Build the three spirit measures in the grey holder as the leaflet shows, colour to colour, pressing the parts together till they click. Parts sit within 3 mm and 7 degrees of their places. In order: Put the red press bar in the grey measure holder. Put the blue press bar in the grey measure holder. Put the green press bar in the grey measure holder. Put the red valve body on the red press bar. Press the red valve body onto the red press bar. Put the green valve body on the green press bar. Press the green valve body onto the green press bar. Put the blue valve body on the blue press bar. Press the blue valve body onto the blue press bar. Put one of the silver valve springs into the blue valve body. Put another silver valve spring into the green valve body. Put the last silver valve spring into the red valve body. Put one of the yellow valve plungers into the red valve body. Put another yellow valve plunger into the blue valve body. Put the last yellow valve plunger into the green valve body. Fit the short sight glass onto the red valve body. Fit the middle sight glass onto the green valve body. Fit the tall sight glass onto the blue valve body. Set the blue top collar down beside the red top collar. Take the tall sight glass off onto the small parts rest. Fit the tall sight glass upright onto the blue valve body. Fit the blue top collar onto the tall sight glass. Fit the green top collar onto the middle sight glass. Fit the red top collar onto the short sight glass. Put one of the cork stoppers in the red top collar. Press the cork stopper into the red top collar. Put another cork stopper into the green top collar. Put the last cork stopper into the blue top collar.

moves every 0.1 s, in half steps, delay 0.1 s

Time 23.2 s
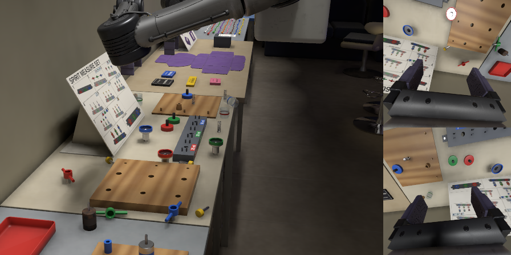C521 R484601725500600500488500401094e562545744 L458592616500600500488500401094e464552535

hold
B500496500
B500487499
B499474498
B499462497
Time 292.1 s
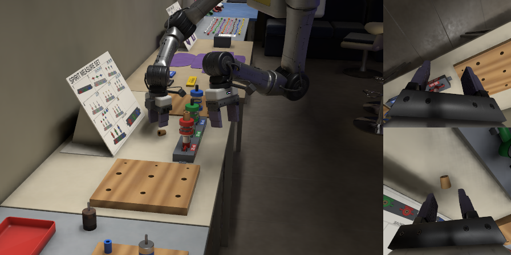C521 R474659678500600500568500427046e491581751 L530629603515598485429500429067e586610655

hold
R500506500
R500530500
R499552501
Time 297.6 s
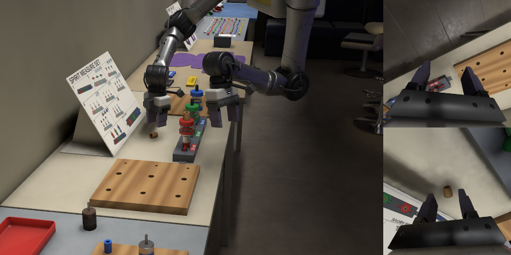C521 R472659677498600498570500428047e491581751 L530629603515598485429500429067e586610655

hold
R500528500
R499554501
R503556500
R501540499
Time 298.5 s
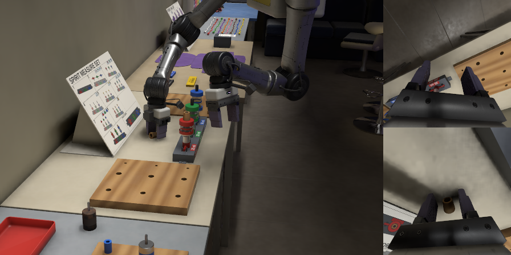C521 R472670677498600498570500428047e495585746 L530629603515598485429500429067e586610655

R501500501500500500460
R500500500500500500460
R500500500
R501500499500500500460
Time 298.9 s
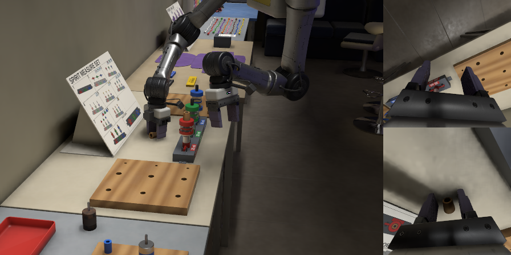C521 R472670677498600498570500428035e495585746 L530629603515598485429500429067e586610655

hold
hold
hold
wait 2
R503472500504506496500e485486505
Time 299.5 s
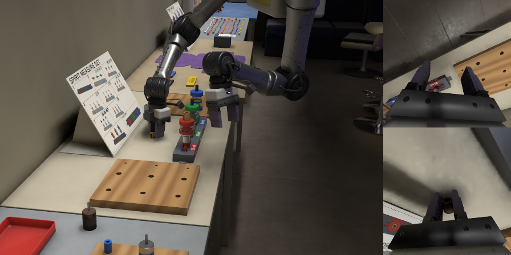C521 R472670677498600498570500428023e495585746 L530629603515598485429500429067e586610655

R511442500511512488500e478476506
R520428499521524475500e480476492
R535428498529536461500e485482475
R544430495531540452500
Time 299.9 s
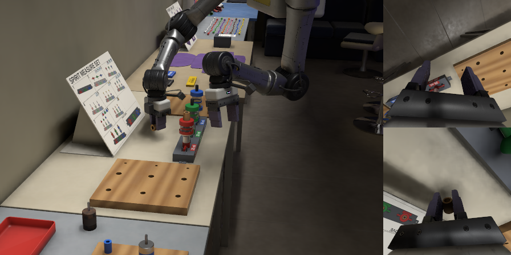C521 R476658677511599508559500420023e491581745 L530629603515598485429500429067e586610655

R545434496528542450500
R545436496524544446500
R545436493520542444500
R544434489515542443500
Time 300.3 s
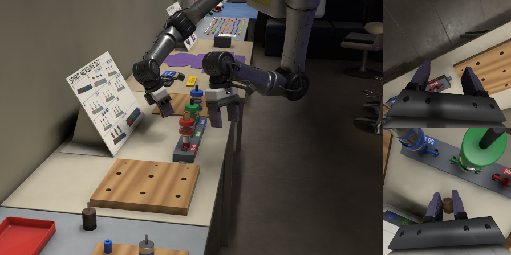C521 R485644676551584516531500405023e492581740 L530629603515598485429500429067e586610655

R545434487511542442500
R544434489505544442500e509512520
R541432489501544441500e508510532
R538430486497542442500e519522538
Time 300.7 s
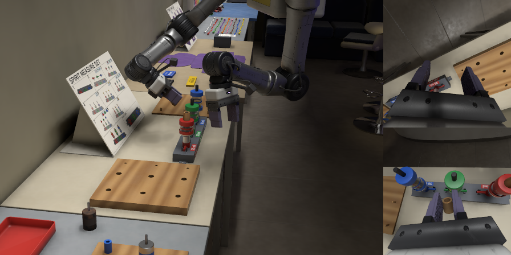C521 R495630674584554499500499400023e494583744 L530629603515598485429500429067e586610655

R538432483491544442500
R538434483487544441500
R532442486484542444500
R524478489483536454500
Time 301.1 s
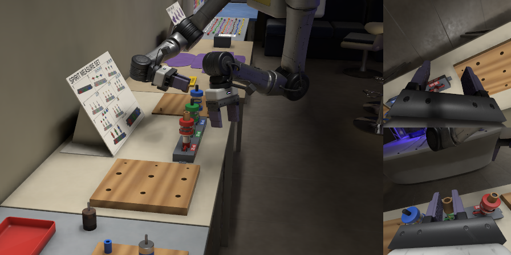C521 R503615670594515469468500405023e504592753 L530629603515598485429500429067e586610655

R517518491485528466500
R511542494491516480500
R504546498497506492500
R500528500
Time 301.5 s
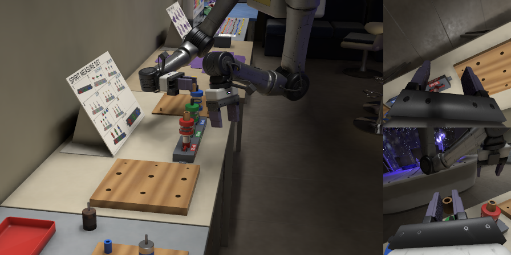C521 R506619669588492453453500412023e512598753 L530629603515598485429500429067e586610655

R500510500
hold
hold
R497508500
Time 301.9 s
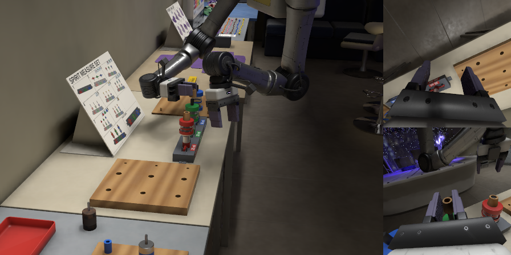C521 R506622669588491453452500412023e512598752 L530629603515598485429500429067e586610655

R494516503499500501500
R497522503
R499526501
R501526501501500501500
